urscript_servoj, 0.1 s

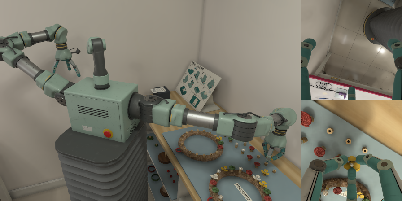R joints 92 95 -102 61 -115 97 -103, 244 -766 908, 0 0 -100, -79 -61 0, 19, tips 0 -17 147, 15 9 146, -15 9 146. L joints 16 123 9 121 -87 115 -97, 263 398 1198, 0 0 -100, 0 -100 0, 142, tips 0 82 147, 71 -41 147, -71 -41 147. Torso joints 369. Base. Camera -695 -488 1657, 83 30 -48, 34 -94 -1
servoj([1.6090, 1.6660, -1.7855, 1.0597, -2.0028, 1.6970, -1.7895]) # right
rq_move(221) # right
set_thumb([0.000, -0.017, 0.147]) # right
set_index([0.015, 0.009, 0.146]) # right
set_middle([-0.015, 0.009, 0.146]) # right
servoj([0.2808, 2.1494, 0.1526, 2.1179, -1.5176, 2.0034, -1.7012]) # left
rq_move(0) # left
set_thumb([0.000, 0.082, 0.147]) # left
set_index([0.071, -0.041, 0.147]) # left
set_middle([-0.071, -0.041, 0.147]) # left
set_torso([0.369])
set_base([0.000, 0.000, 0.0000])

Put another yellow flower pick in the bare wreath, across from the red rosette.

servoj([1.7328, 1.7160, -1.8521, 1.3426, -2.1007, 1.7439, -1.5677]) # right
rq_move(248) # right
set_thumb([0.000, -0.012, 0.145]) # right
set_index([0.009, 0.005, 0.143]) # right
set_middle([-0.009, 0.006, 0.144]) # right
servoj([0.2788, 2.1455, 0.1550, 2.1198, -1.5207, 2.0042, -1.6980]) # left
set_torso([0.370])
